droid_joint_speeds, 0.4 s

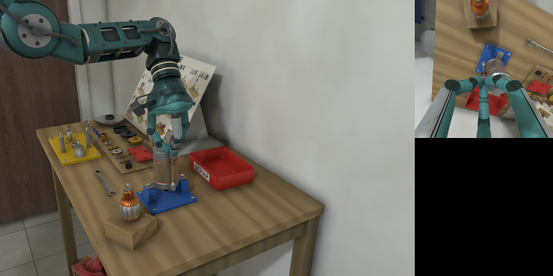R joints -7 37 53 -38 -101 -73, 565 -6 152, 5 1 -100, 23 97 2, 4, tips 0 -11 152, 9 5 152, -8 5 151. Torso joints 835. Base. Camera 187 -659 494, 54 75 -39, 81 -58 2

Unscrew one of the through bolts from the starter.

[0.03, -0.44, 0.75, 0.12, 0.88, -1.63, 0.93, 0.000, 0.001, -0.002, -0.004, -0.003, -0.003, 0.001, -0.001, -0.003, 0.000, 0.000, 0.000, 0.000]
